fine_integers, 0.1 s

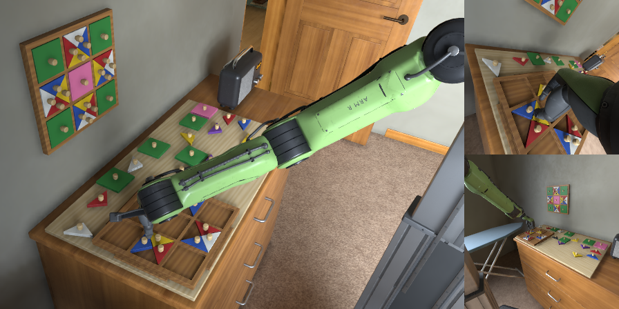R 382 -575 76, -1 -2 -100, -60 -80 3, 13, tips 15 27 125, 15 66 126, 6 44 74, -10 40 66. Base. Camera 802 -87 802, -66 -44 -61, -63 77 11
38249,-57542,7647,29557,-9848,-53,1270,1466,2733,12454,1489,6592,12556,640,4414,7380,-1015,4018,6576,0,0,0

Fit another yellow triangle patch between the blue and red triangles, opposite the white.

38264,-59009,7609,29992,-7993,-210,1310,1474,2704,12455,1473,6621,12555,634,4407,7327,-1014,4018,6587,4,0,0
